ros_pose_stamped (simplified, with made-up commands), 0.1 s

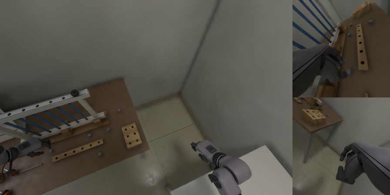R 288 -291 106, 0 0 -100, 94 35 0, 7, tips 16 31 108, 22 62 110, 5 44 74, -11 40 66, -27 38 59. L 400 556 64, 0 0 -100, -70 71 0, 24, tips 15 -27 124, 22 -66 126, 5 -66 125, -11 -40 66, -27 -38 60. Base. Head -6 60. Camera 226 -7 854, 50 -6 -87, -11 -99 0
right_pose: {position: {x: 0.2876, y: -0.2914, z: 0.1061}, orientation: {x: 0.571, y: 0.821, z: 0.000, w: 0.002}}
right_gripper: {position: 0.0069}
right_thumb: {thumb_x: 0.0157, thumb_y: 0.0309, thumb_z: 0.1083}
right_index: {index_x: 0.0222, index_y: 0.0618, index_z: 0.1098}
right_middle: {middle_x: 0.0050, middle_y: 0.0437, middle_z: 0.0741}
right_ring: {ring_x: -0.0113, ring_y: 0.0403, ring_z: 0.0661}
right_little: {little_x: -0.0271, little_y: 0.0379, little_z: 0.0591}
left_pose: {position: {x: 0.4001, y: 0.5561, z: 0.0644}, orientation: {x: -0.380, y: 0.925, z: -0.002, w: 0.002}}
left_gripper: {position: 0.0240}
left_thumb: {thumb_x: 0.0147, thumb_y: -0.0271, thumb_z: 0.1243}
left_index: {index_x: 0.0222, index_y: -0.0661, index_z: 0.1257}
left_middle: {middle_x: 0.0050, middle_y: -0.0661, middle_z: 0.1250}
left_ring: {ring_x: -0.0113, ring_y: -0.0402, ring_z: 0.0659}
left_little: {little_x: -0.0271, little_y: -0.0379, little_z: 0.0595}
base: {forward: 0.0000, left: 0.0000, turn_left: 0.000}
head: {pan: -0.111, tilt: 1.046}

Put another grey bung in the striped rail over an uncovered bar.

right_pose: {position: {x: 0.2878, y: -0.2915, z: 0.1064}, orientation: {x: 0.571, y: 0.821, z: 0.000, w: 0.002}}
right_thumb: {thumb_x: 0.0158, thumb_y: 0.0309, thumb_z: 0.1083}
right_index: {index_x: 0.0217, index_y: 0.0612, index_z: 0.1098}
right_middle: {middle_x: 0.0050, middle_y: 0.0439, middle_z: 0.0735}
right_ring: {ring_x: -0.0115, ring_y: 0.0403, ring_z: 0.0662}
right_little: {little_x: -0.0273, little_y: 0.0378, little_z: 0.0586}
left_pose: {position: {x: 0.3990, y: 0.5553, z: 0.0554}, orientation: {x: -0.380, y: 0.925, z: -0.001, w: 0.002}}
left_thumb: {thumb_x: 0.0148, thumb_y: -0.0270, thumb_z: 0.1243}
left_index: {index_x: 0.0220, index_y: -0.0661, index_z: 0.1257}
left_middle: {middle_x: 0.0050, middle_y: -0.0654, middle_z: 0.1251}
left_ring: {ring_x: -0.0116, ring_y: -0.0404, ring_z: 0.0661}
left_little: {little_x: -0.0272, little_y: -0.0379, little_z: 0.0595}
